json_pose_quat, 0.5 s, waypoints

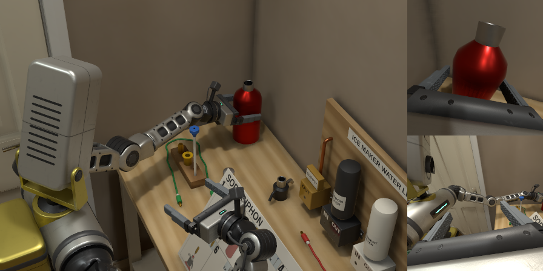R 311 -107 383, -26 96 -7, 97 26 0, 110. L 770 412 122, 97 3 -24, 3 -100 -1, 110. Base. Camera -150 -1076 1450, 35 69 -64, 89 -46 -1
{"right": {"position": [0.311, -0.107, 0.383], "rotation": [0.541, -0.444, -0.581, -0.416], "gripper": 0.110}, "left": {"position": [0.770, 0.412, 0.122], "rotation": [0.014, -0.788, -0.010, -0.616], "gripper": 0.110}, "base": [0.000, 0.000, 0.000]}

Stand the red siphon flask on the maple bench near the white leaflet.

{"left": {"position": [0.770, 0.411, 0.122], "rotation": [0.008, -0.787, -0.008, -0.617], "gripper": 0.081}}
